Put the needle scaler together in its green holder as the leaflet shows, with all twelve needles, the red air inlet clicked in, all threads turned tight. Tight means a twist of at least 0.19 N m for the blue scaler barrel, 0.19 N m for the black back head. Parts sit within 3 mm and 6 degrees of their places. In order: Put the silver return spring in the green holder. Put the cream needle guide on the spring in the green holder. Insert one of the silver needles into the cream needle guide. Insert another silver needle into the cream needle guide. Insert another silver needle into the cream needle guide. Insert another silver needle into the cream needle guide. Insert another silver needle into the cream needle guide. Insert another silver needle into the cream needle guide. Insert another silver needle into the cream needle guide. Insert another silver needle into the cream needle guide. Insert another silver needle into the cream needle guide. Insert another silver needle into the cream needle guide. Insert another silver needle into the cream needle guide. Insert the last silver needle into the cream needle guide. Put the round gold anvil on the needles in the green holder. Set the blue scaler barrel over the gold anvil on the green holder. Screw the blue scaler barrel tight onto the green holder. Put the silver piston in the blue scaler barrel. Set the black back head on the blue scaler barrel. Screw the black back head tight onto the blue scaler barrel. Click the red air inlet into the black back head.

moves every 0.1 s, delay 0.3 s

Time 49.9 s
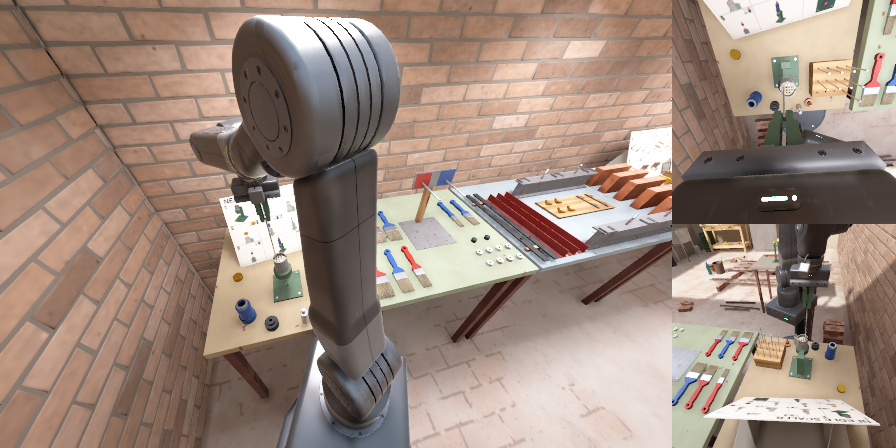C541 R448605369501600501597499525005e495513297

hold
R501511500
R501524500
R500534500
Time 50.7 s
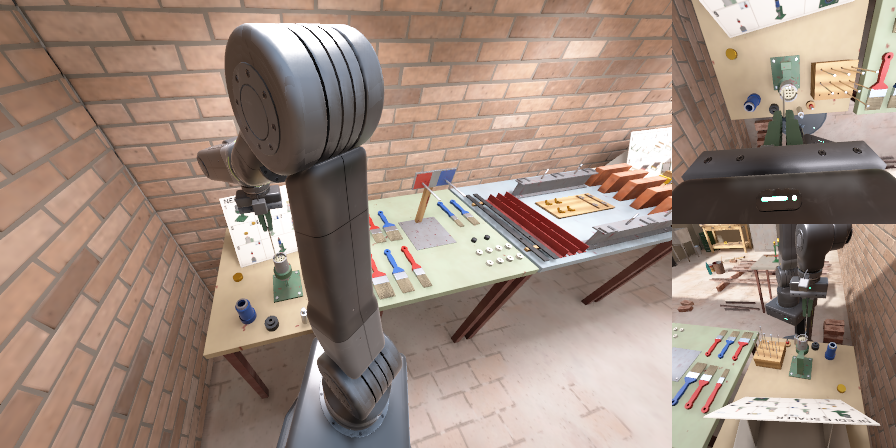C541 R448616369501600500597499525005e491514300

R501538499
R501529499
R501519500500500500513
R501509500
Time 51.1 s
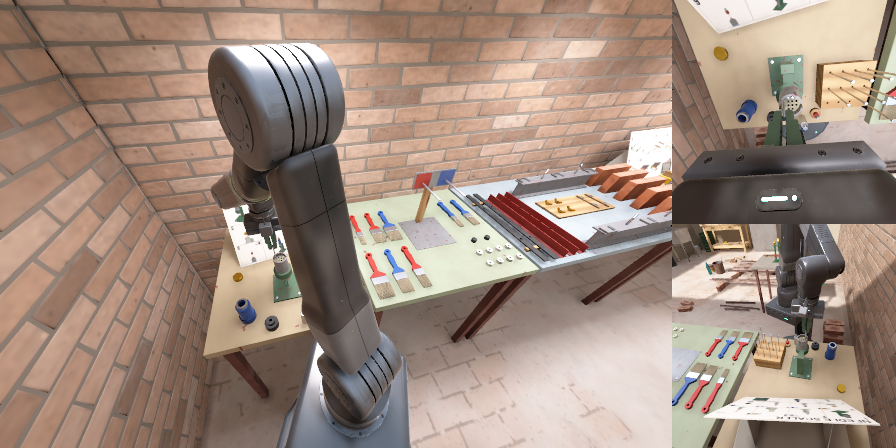C541 R448636369501600500597499525005e483517308

hold
hold
hold
hold
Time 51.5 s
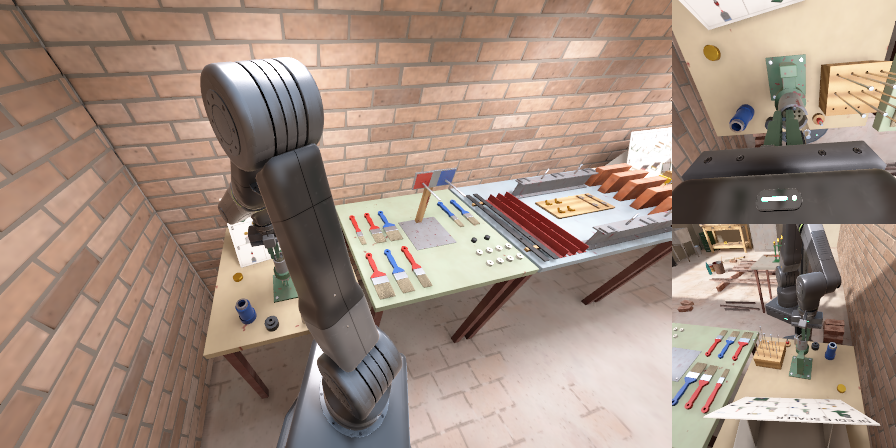C542 R448645369501600500597499525005e479520313

hold
hold
R502498499
R504490499
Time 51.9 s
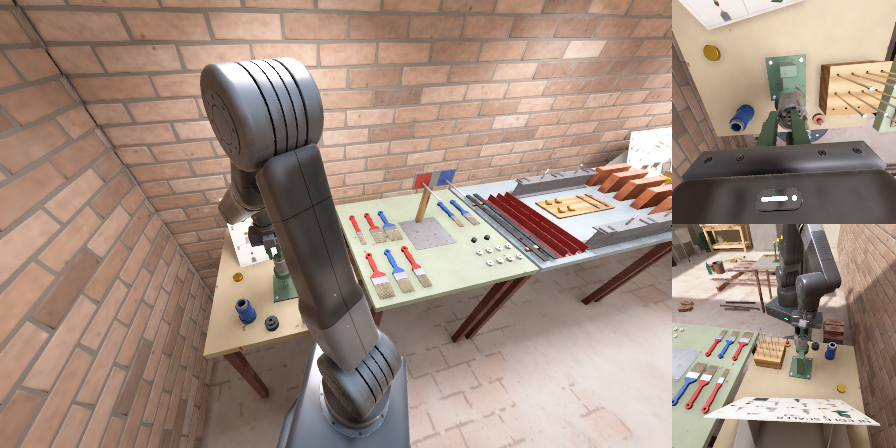C541 R448645369501600500597499525018e479520313

R509482499
R523480499
R537483499
R547488498
